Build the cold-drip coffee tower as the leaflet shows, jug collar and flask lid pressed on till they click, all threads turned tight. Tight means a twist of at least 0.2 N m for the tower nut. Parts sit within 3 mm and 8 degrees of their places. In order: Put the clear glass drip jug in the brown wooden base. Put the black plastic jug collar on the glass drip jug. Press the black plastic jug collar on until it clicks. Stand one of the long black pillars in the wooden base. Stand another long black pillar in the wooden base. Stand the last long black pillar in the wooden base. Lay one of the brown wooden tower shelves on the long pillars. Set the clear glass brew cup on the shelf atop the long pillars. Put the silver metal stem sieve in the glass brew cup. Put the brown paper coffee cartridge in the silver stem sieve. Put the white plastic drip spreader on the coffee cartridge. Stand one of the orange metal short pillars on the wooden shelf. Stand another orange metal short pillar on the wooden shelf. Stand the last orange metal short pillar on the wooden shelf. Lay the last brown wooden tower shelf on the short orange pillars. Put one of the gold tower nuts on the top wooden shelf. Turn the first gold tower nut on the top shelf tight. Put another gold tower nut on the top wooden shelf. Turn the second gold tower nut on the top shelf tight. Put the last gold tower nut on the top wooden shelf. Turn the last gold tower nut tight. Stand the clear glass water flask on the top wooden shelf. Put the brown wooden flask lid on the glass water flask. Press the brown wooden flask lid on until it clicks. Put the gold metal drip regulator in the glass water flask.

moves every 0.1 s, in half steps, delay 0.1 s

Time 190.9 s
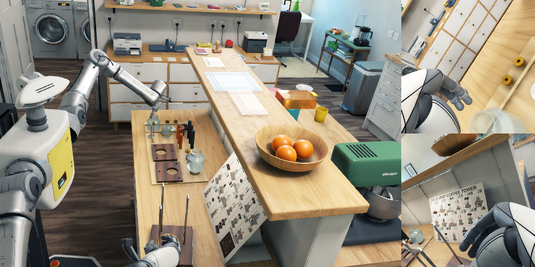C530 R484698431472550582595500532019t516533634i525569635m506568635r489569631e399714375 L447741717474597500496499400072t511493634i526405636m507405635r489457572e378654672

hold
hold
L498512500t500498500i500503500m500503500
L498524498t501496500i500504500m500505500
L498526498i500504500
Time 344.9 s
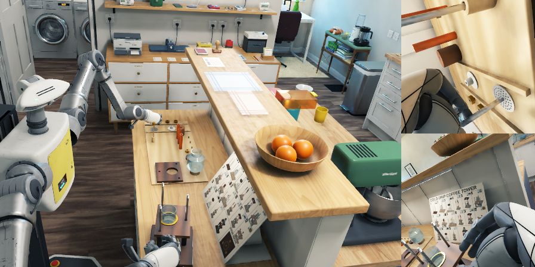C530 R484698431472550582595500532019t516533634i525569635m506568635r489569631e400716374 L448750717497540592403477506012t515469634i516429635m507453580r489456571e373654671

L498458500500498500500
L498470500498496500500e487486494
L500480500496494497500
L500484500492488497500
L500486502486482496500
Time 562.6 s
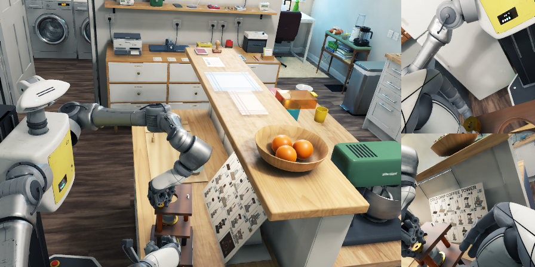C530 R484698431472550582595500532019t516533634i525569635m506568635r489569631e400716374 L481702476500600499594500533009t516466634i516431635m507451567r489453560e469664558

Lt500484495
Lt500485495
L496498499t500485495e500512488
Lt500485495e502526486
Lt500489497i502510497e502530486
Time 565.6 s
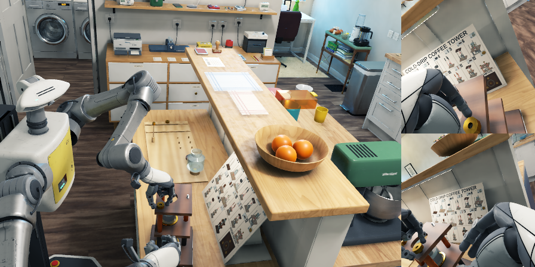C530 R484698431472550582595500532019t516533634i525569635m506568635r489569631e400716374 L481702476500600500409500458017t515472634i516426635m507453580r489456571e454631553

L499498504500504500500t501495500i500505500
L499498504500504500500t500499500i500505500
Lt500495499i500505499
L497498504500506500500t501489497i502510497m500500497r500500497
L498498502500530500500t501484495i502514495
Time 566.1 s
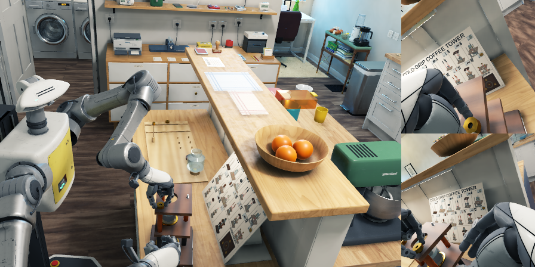C530 R484698431472550582595500532019t516533634i525569635m506568635r489569631e400716374 L481701476500600500407500462011t515469635i516431636m507453580r489456571e455631554

L498498502500560500500t501485495m500500496r500500497
L497498504498588500500t501484495i502515495m500500497r500500497
L497498504498604502500t501484496m500500497r500500497e533532600
L497498504498610502500t501484496m500500497r500500497
L497498504498612502500t501484496m500500497r500499497
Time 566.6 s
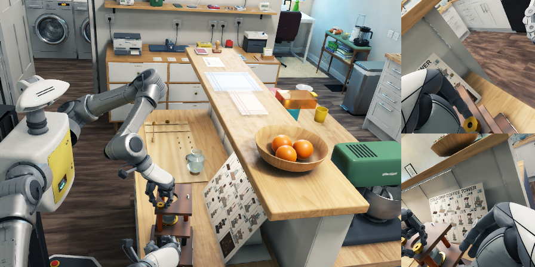C530 R484698431472550582595500532019t516533634i525569635m506568635r489569631e400716374 L481702476500600501402500520009t516467634i516432635m507453575r489456566e460634570

L497498504498612502500t501485496m500500497r500499497e522548580
L497498504498612502500t501485496m500500497r500499497
L498498502498608502500t501485495m500500497
L500498502498604502500t501486496m500500497r500499498e527574510
L500498502498606502500t501485495m499499498e535602483
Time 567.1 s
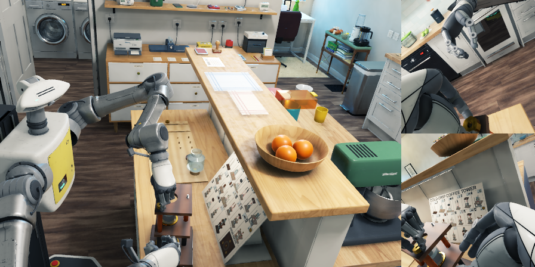C530 R484698431472550582595500532019t516533634i525569635m506568635r489569631e400716374 L481702476501600501465499594009t516466634i516431635m508453570r489455562e465646589

L500498502498610502500t501485496m499499498r500498499
L498498502499612504500t501485496
L498496500499614504500t501486496
L496496499502614502500t501486496
L496498501502610502500t501486495e483502372
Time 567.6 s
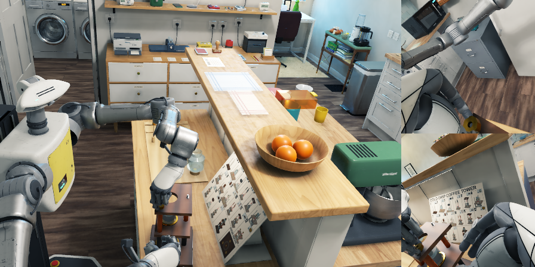C530 R484698431472550582595500532019t516533634i525569635m506568635r489569631e400716374 L482702477501600500559500580009t516466634i516431635m507452568r489453560e472667576

L496498501502578502500t501486495
Lt500486496
L495496503502508500500t500485496
Lt500485496
Lt500485496
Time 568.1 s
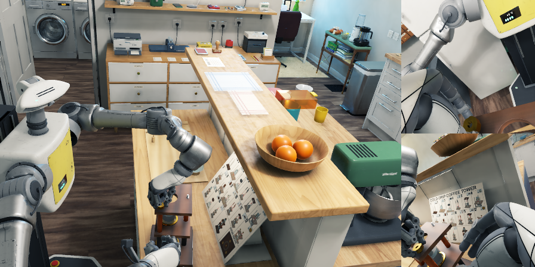C530 R484698431472550582595500532019t516533634i525569635m506568635r489569631e400716374 L481702477500600499593501538009t516467634i516431635m507452568r489453560e470667559

Lt500485496
Lt500485496
Lt500485495
L495496503t500485495
Lt500485495
Lt500485496
Lt500485496
Lt500485496
L495496503500498500500t500490498i502509498
L495496503500496500500t500498500i500501500
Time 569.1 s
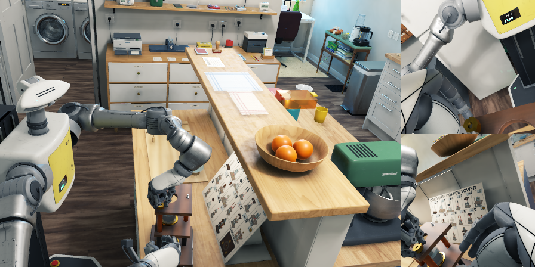C530 R484698431472550582595500532019t516533634i525569635m506568635r489569631e400716374 L481702476500600500593500537010t516467634i516432635m507452567r489453560e469667559

L495494503500482500500t500500499i500499500
L496494501500454500500t500500499e507494546
L497494504500424498500t500500499i500499499
L497494506498402498500i500498500
L497494504498392500500t500502500i500496500e497460601
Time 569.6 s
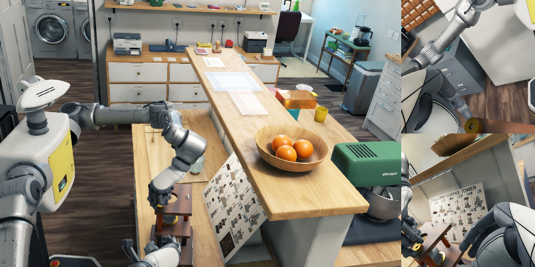C530 R484698431472550582595500532019t516533634i525569635m506568635r489569631e400716374 L481701476500600501570499571013t515470634i516429635m507452567r489453560e471665569

L498496502496388499500
L498496502496390499500t500503500m500500501r500501501e472410565
L496498501496396499500m500501506r500502505e460392536
L495498503498400498500r500503507
L495498503498400498500m500500506r500503507
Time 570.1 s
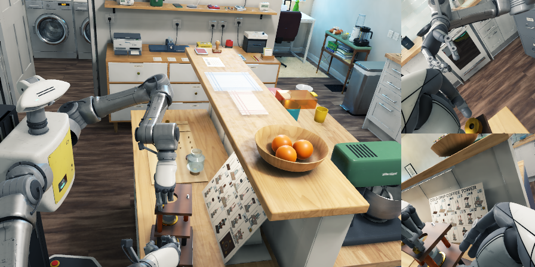C530 R484698431472549582595500532019t516533634i525569635m506568635r489569631e400716374 L481701476499600501480499598017t515472634i516426635m507452571r489455563e465645588

L498498502498398498500m500500505r500501506
L498498502498394498500m500499504
L500498502499390496500m500500502
L498500502501388496500m500500502r500500501e467454398
L498500500503386496500m500500502
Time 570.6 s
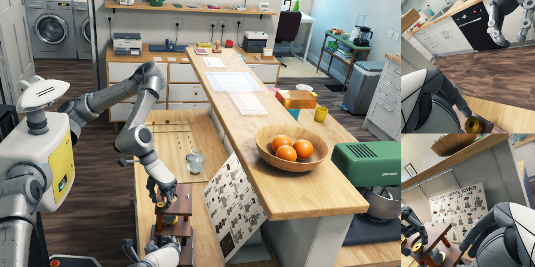C530 R484698431472550582595500532019t516533634i525569635m506568635r489569631e400716374 L481701477499600499408499540017t515472634i517425635m507452577r489456570e458630578

L498500500502386498500m500500502e456472378
L498502502502390498500m500500502
L497500504503424496500
L497498504505468497500
Lm500500501
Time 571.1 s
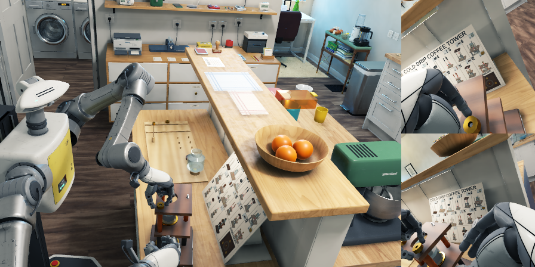C530 R484698431472549582595500532019t516533634i525569635m506568635r489569631e400716374 L481701476500600499410500457017t515472634i517425635m507453579r489456571e449623552

hold
hold
L498500500500500500500
Lt500498500i499502500
L498500502500504500500t501496500i500504500
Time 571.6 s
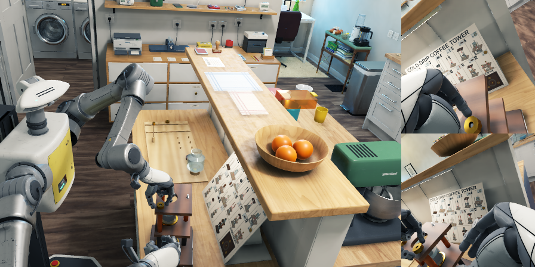C530 R484698431472550582595500532019t516533634i525569635m506568635r489569631e400716374 L481701476500600500410500457017t515472634i517425635m507453580r489456571e448624551

L498500502500506500500i500504500
Lt500497500i500505500
L498498502498502500500t500497500i500504500
L498498502498502500500i499500500
L498498502500504500500t500501500i500502499
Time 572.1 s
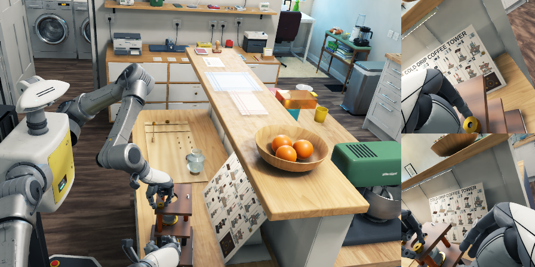C530 R484698431472550582595500532019t516533634i525569635m506568635r489569631e400716374 L481702476500600500409500460011t515468634i516430636m507453580r489456571e449624551

Lt500495499i501508498m500500499r500500499
L497498504500512500500t501489497i502514496m500500496r500500497
L497498504500534500500t501486496i502516496
L498498502500562500500t501487496m500500496r500500497e522506556
L498498502498588500500t501487496m500500497r500500497
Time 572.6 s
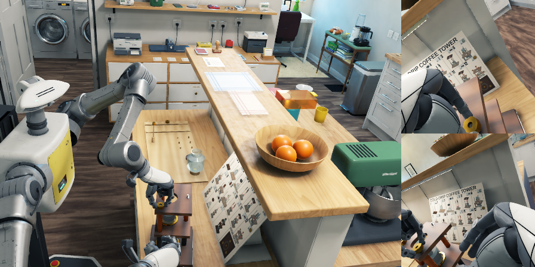C530 R484698431472549582595500532019t516533634i525569635m506568635r489569631e400716374 L481702476500600501403500477009t516467634i516431635m507453577r489456568e450624555

L497498504498604502500t501487496m500500497r500500497e541528601
L497498504498610502500t501487496m500500497r500500497
L496498501498612502500t501487496m500500497r500499497e538550597
L496500501498614502500t501487496m500500497r500499497
L498498502498610502500t501487496m500500497r500499497
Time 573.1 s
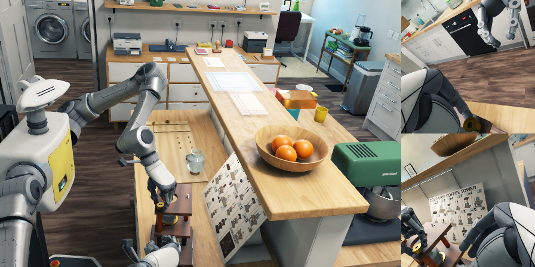C530 R484698431472550582595500532019t516533634i525569635m506568635r489569631e400716374 L481702476500600501425499566009t516467634i516431636m507453572r489456563e459631579

L498498502498602502500t501487496m500500497r500499498
L498498502498596502500t501487497m500499497e538588518
L498498500498600502500t501487496r500498499e552632494
L498498502499608504500t501486496
L498498502499612504500t501486496
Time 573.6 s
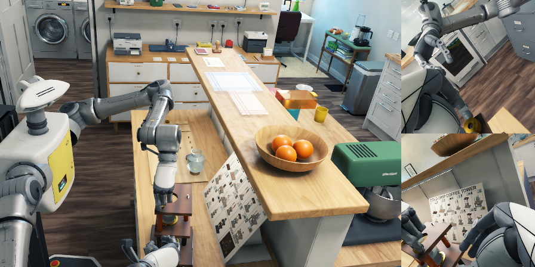C530 R484698431472550582595500532019t516533634i525569635m506568635r489569631e400716374 L481702476501600500509500600010t516468634i516432635m507452568r489454561e467651588

L496498501502614502500t501486496
L496498501502614502500t501486496
L496498501502608502500t501486496e489512373
L496498501502572502500t501486496
L496498501504530501500t501487496
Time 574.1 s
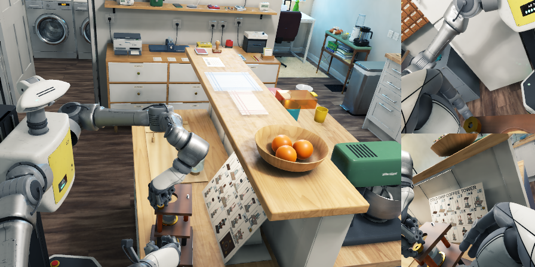C530 R484698431472550582595500532019t516533634i525569635m506568635r489569631e400716374 L481702476500600499588501548010t516468634i516432635m507452568r489453560e471667566

Lt501486496
Lt501486496i502514495
Lt501486496
L496498501500500500500t501486496
Lt500492498i501508498
L496498501500496500500t500499500i500501500
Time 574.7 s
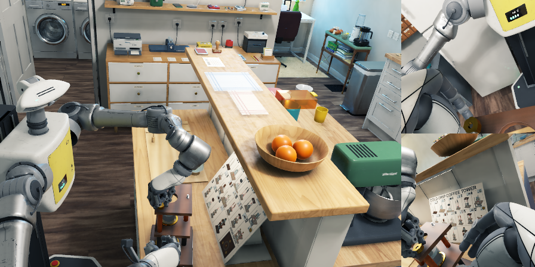C530 R484698431472550582595500532019t516533634i525569635m506568635r489569631e400716374 L481702476500600500591500542010t516468634i516432635m507452568r489453560e470666561

L496496501500478500500t500501500i500499500
L498494502500446500500i500499500e508488552
L497494504500418500500i500498500
L497492506500400500500t500500499e499460597
L497494504498390500500t500502499i500496500
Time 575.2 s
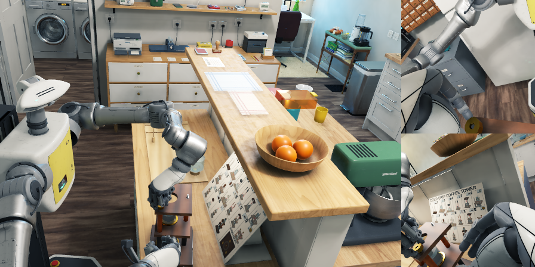C530 R484698431472549582595500532019t516533634i525569635m506568635r489569631e400716374 L481701476500600501571499571014t515471634i516431635m507452568r489453560e471664571

L496494501496390497500i500497500
L496496501496394497500t500502500i500497500m500500501r500501501e464398549
L495498503496402499500m500501506r500502505
L495498503498404500500t500500501r500503507e456404497
L497498504498404498500t500500501m500500506r500503507
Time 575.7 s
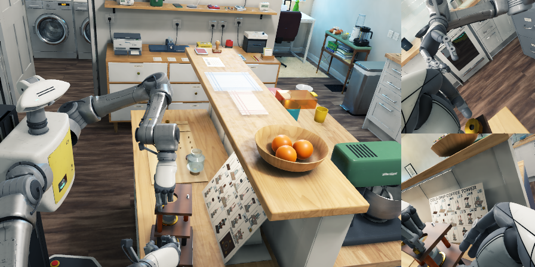C530 R484698431472550582595500532019t516533634i525569635m506568635r489569631e400716374 L481701476500600501482499598017t515473633i516426635m507452569r489454562e464641588

L498498502498400498500m500500503r500501506
L498498502498394498500
L500498502500390498500m499500502e467452412
L498498502503388496500m499500502r500500501
L498498502503386496500m500500502
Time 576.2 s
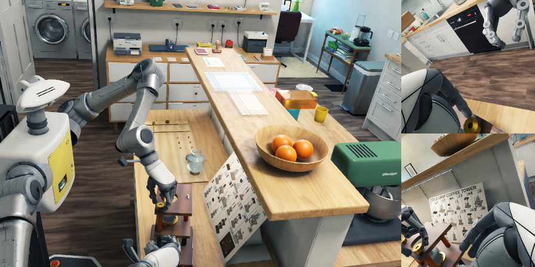C530 R484698431472550582595500532019t516533634i525569635m506568635r489569631e400716374 L481701476498600499411499545017t515473634i517426635m507453575r489456570e455626575

L498500502503388496500m500500502e456480378
L500502502502388498500m500500502
L498502502502420498500m500500502
L496500501504464499500m500500502
Lm500500502
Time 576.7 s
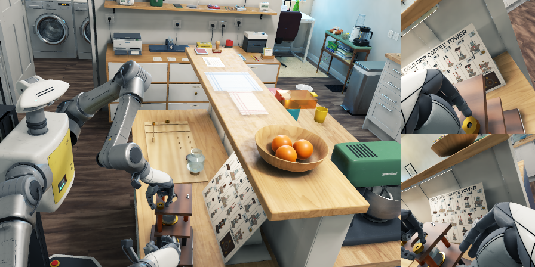C530 R484698431472549582595500532019t516533634i525569635m506568635r489569631e400716374 L481702476499600499411499454017t515473634i517426635m507453578r489457571e446621549

hold
hold
hold
hold
L500500502
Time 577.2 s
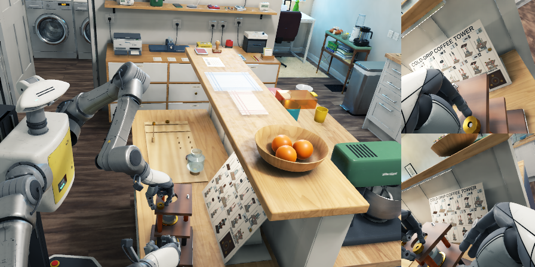C530 R484698431472550582595500532019t516533634i525569635m506568635r489569631e400716374 L481702476500600500413500451017t515473634i517426635m507453580r489457571e445621547

L500500502
hold
hold
L497496504498504498500t501497500i500502500
L497496506498506498500t501495500i500505500
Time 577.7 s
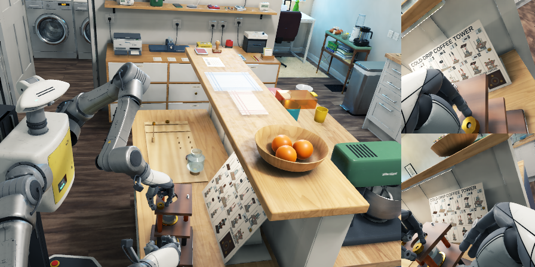C530 R484698431472550582595500532019t516533634i525569635m506568635r489569631e400716374 L481702476500600500413500451017t515473634i517426635m507453580r489457571e445622547

L497496506500506500500t501495500
Lt501496500i500505500
L498498502500502500500t500501500i500505500
L498498502498506500500t500497499i500504499
L498498502498526500500t501491497i501509497m500500497r500500498
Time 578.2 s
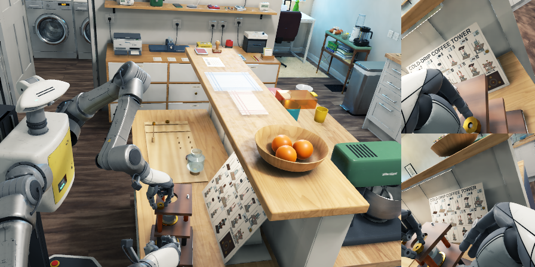C530 R484698431472550582595500532019t516533634i525569635m506568635r489569631e400716374 L481702476500600500411500455011t515469634i516430636m507453580r489457571e445621549

L497498504500548500500t501485495i502514495r500500497e516500541
L497498504500576500500t501485496m500500496r500500497
L498498502500600500500t501485496i502514496m500500497r500500497e540516597
L497498504498610502500t501486496m500500497r500500497
L497498504498612502500t501486496m500500497r500500497e544544608
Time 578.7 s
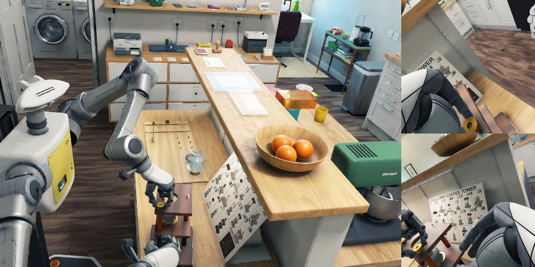C530 R484698431472550582595500532019t516533634i525569635m506568635r489569631e400716374 L481702476500600501401500516009t516467634i516431635m507453576r489457567e451622563

L497498504498614502500t501486496m500500497r500500497
L497498504498612502500t501486496m500500497r500499497e531550577
L498498502498604502500t501486496m500500497r500499497
L498496502496598501500t500487496m500500497
L498498500498596502500t500486496m500500497r500499498e554612520
